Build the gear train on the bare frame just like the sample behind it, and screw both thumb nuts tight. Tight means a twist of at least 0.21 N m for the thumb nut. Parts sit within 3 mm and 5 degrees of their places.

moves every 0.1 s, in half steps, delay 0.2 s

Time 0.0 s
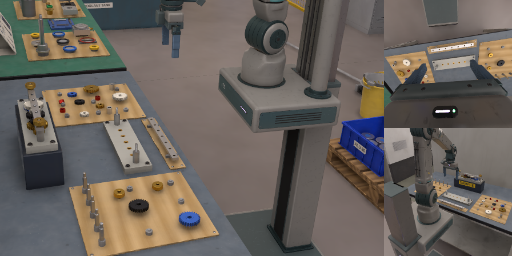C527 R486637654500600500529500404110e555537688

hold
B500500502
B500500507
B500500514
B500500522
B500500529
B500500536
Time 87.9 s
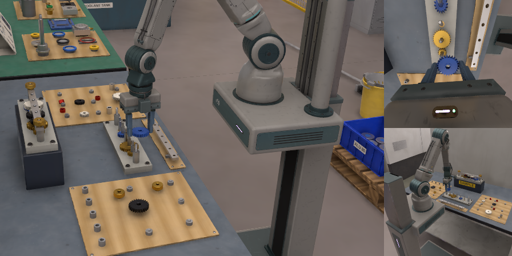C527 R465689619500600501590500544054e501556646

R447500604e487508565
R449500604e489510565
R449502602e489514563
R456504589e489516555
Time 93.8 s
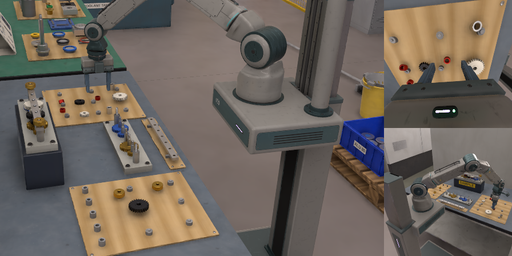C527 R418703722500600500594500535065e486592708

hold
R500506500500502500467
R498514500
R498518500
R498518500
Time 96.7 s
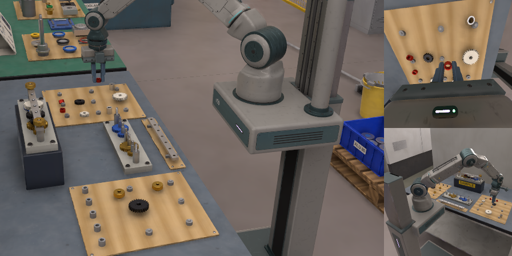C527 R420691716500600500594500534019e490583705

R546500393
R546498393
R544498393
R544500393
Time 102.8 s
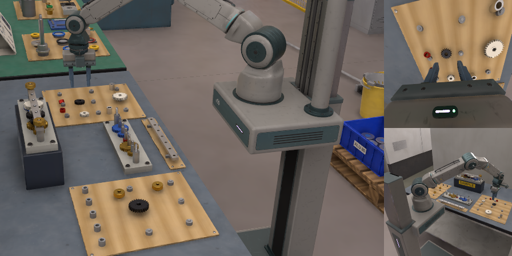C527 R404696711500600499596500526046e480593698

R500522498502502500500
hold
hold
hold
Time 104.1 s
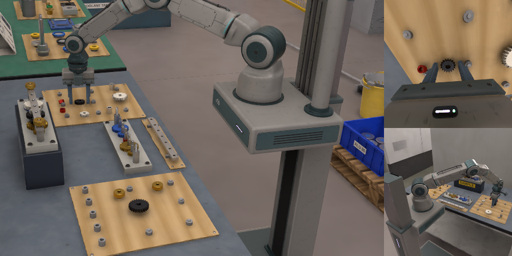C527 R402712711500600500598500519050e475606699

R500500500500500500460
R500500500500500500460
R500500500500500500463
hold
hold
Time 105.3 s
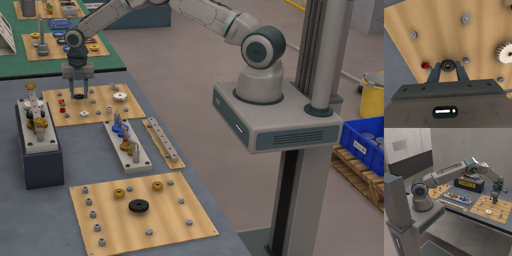C527 R402704712500600501598500519036e477601698

R541454437
R553476417
R559494408
R562500404498502500500
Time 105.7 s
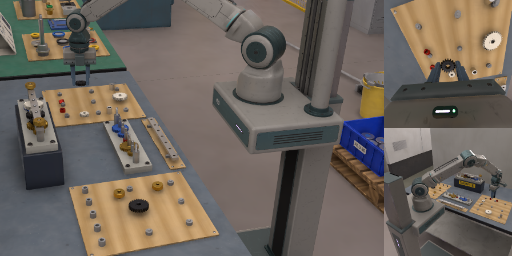C527 R407690705500600501598500519036e482587695

R562500404
R562498404
R562498404
R562498406
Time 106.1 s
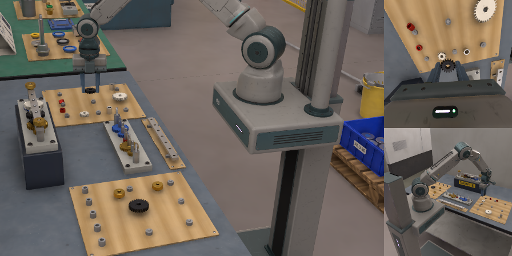C527 R419690686499600500598501518036e486575687

R562498406
R562500404
R562500404500502500500
R562500404
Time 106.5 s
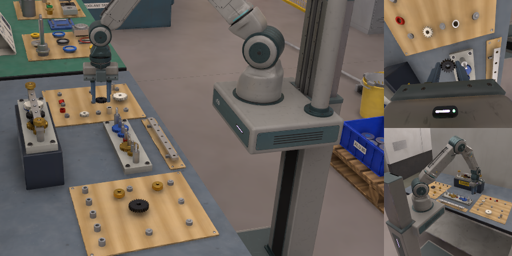C527 R431690667499600500598501518036e490567677

R562498406
R562498406
R562498406
R562500406
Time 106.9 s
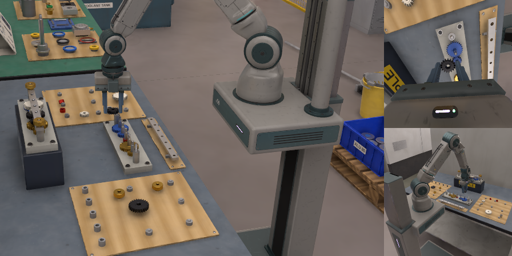C527 R443690648499600501598501517036e494561665

R553508421
R533522445
R518526473498502498500
R506516491
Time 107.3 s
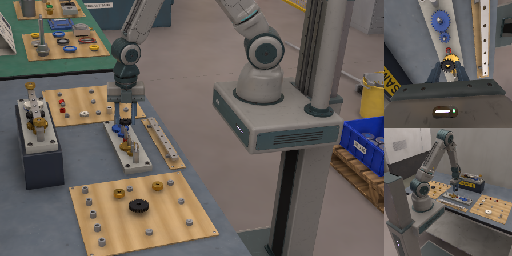C527 R455690630499600501598501517036e497558653

hold
hold
hold
R500508500
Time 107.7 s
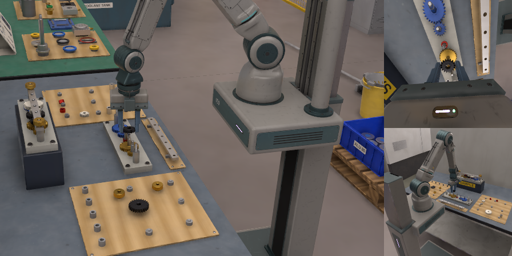C527 R457694627500600500599500517036e495560651

R502514502502502500500
R502522502
R500524500500502500500
R500526500
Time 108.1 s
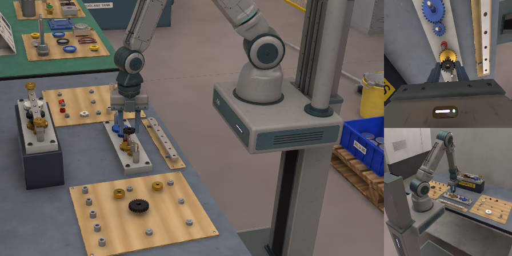C527 R457695627500600500599500516036e495561650

R500522500
R500520500
R500518500
R500518502
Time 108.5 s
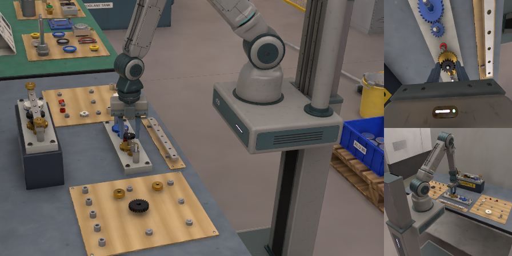C527 R457700627500600500599500515036e492563649

R500516500
R500516500
R500516500
hold
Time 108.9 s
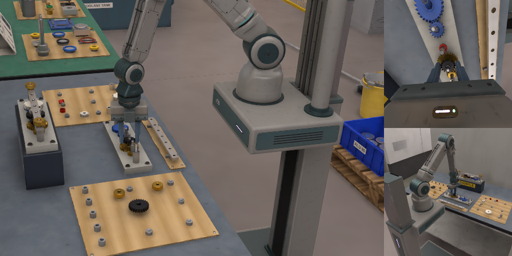C527 R457704627500600500599500515036e489566647

hold
hold
hold
R500500500500500500530
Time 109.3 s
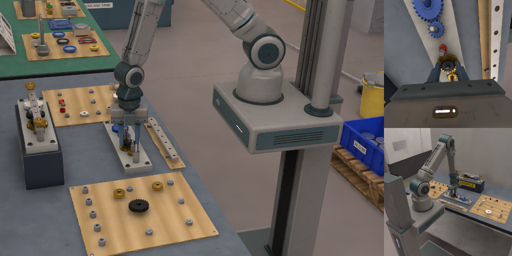C527 R457706627500600500599500515036e488567647

hold
hold
hold
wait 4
R500484500
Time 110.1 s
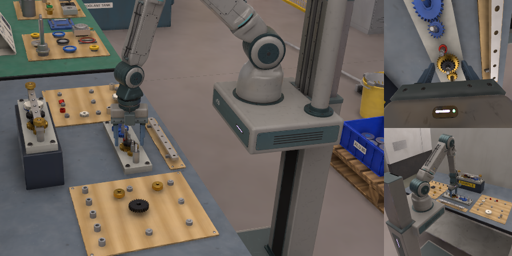C527 R457706627500600500599500515066e488567647

R500454500
R502430488
R506424469500498500500
R513444437500496500500
R516472409500494500500
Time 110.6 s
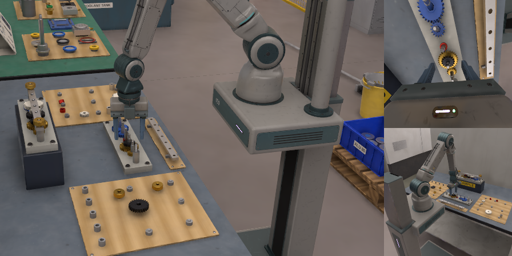C527 R457698626500600500599500515066e493562649

R522494392500492498500
R523500386500490498500
R523500384500490500500
R523500384500492502500
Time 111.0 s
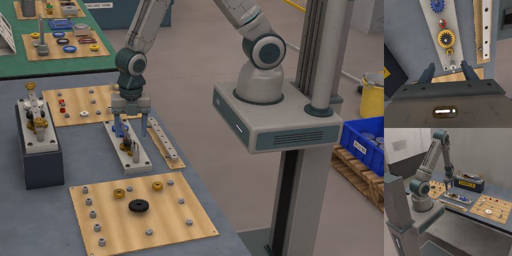C527 R461691610500600500598500519066e498559642

R521500384500492500500
R521502386500490500500
R521500386500490500500
R523500386500492500500
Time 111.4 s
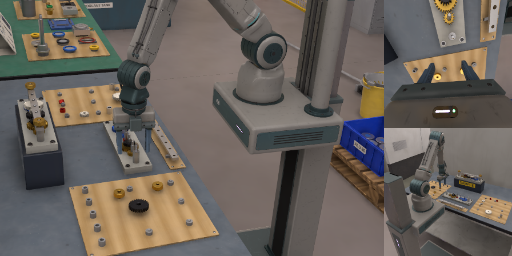C527 R465691587500600501597500525066e498563629

R523502386498492500500
R522504388498492502500
R518520408500492502500
R513544437
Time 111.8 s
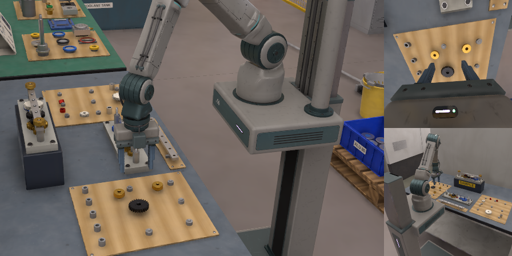C527 R469691564500600501595499531066e499569616

R504562470
R500560490498500500500
R500542500
R502522500
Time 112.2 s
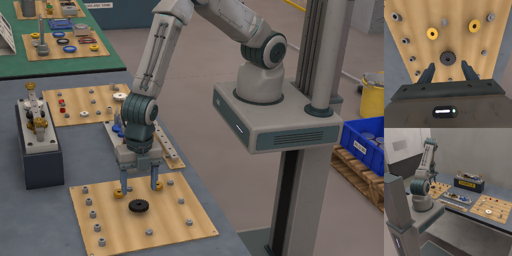C527 R472698550500600501594500534066e499578606

hold
hold
R500498502
hold
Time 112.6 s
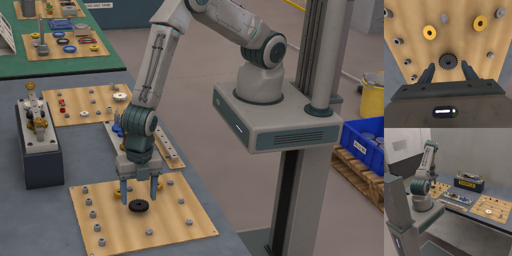C527 R472704550500600500594500534066e497581604

hold
R500512500500506500500
R500524502500512500500
R500530502500510500500
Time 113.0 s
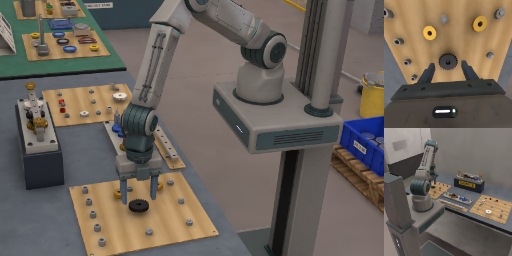C527 R472704550500600500594500534066e497581604

R500524502
hold
R500504500
hold
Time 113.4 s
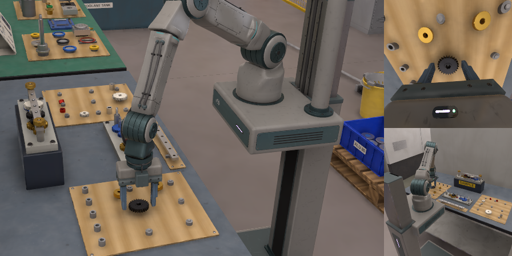C527 R472709550500600500596500529066e497584602

hold
R500500500500500500460
R500500500500500500460
R500500500500500500460
R500500500500500500490
R500500500500500500490
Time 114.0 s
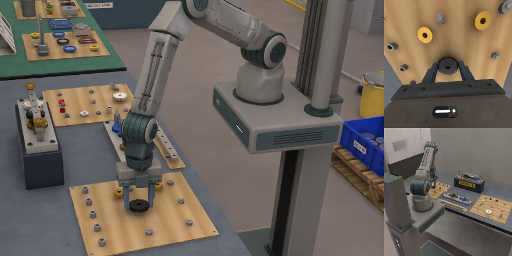C527 R472709550500600500596500529053e497584602

R500500500500500500490
R500482500
R500452500
R500422502
R498406508
R493418533
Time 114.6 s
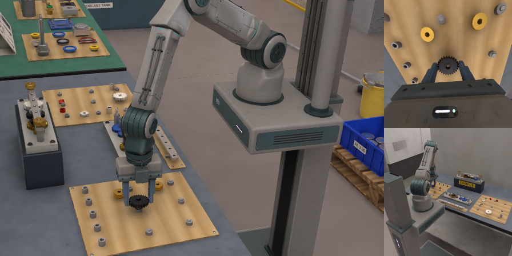C527 R472703550500600500596500529053e497582603

R484446570
R477476604
R474492617
R474498617
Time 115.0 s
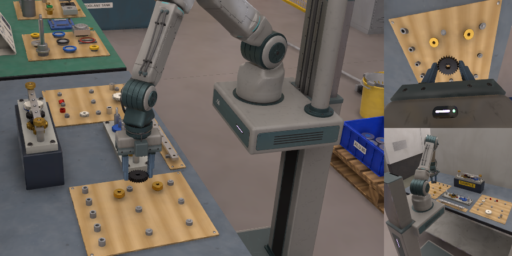C527 R470690559499600500596500529053e500571612

R474500617
R474498617
R474498619500502500500
R474498619
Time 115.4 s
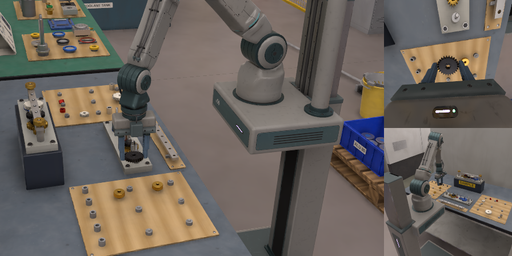C527 R465689583500600500596500529053e499564626

R474500619
R474500617
R474498617
R474498617
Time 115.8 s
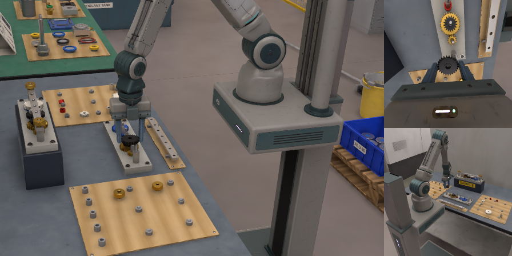C527 R460690607500600500596500528053e497560640

R476500618
R480508600
R486522569
R491526535
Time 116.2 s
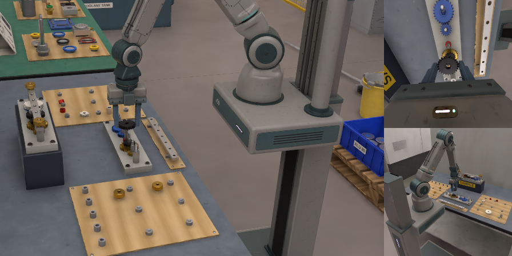C527 R455690630500600500596500528053e497558654

hold
R499502504
hold
hold
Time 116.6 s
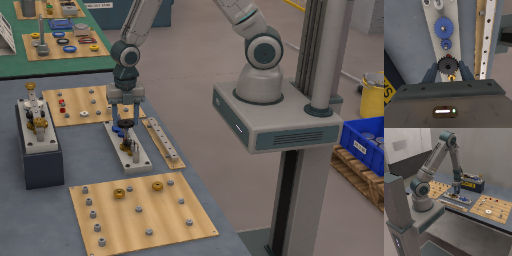C527 R453693637500600500596500528053e494560659

R500506500500498500500
R502514500500496500500
R502522500
R500524500
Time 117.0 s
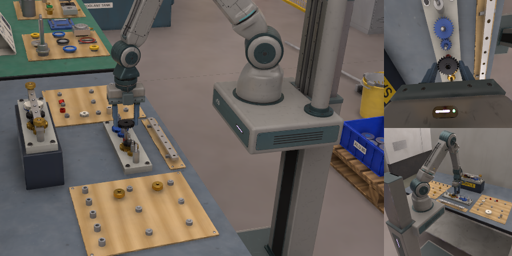C527 R454695637500600500596500529053e494561659

R500524500
R500522500
R500520502500506500500
R500518502500512500500
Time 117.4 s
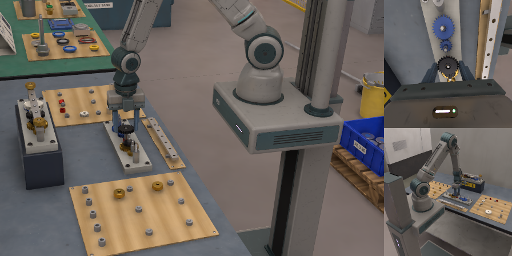C527 R454699637500600500595500530053e491563658

R498516502500512500500
R500516500
R500516498
R502514498
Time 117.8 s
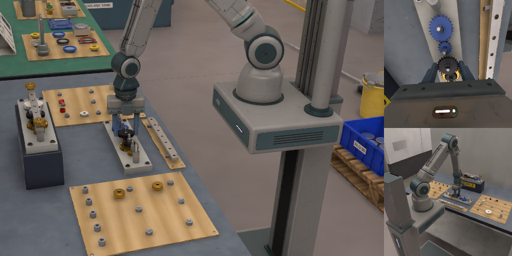C527 R453703637500600500597500524053e489566656

R500508498
hold
R500500500
hold
